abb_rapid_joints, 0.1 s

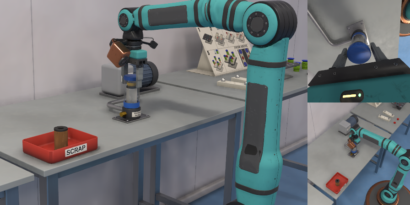R joints -7 -6 105 0 81 -86, 591 65 134, 0 0 -100, -100 -5 0, 68. Camera -866 1120 530, 76 -60 -25, -62 -79 2
MoveAbsJ [-7.0,-6.1,104.7,0.0,81.1,-86.2], vmax, fine, tool0;
g_MoveTo 68.4;

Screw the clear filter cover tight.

MoveAbsJ [-7.0,-6.1,104.7,0.1,81.1,-95.1], vmax, fine, tool0;
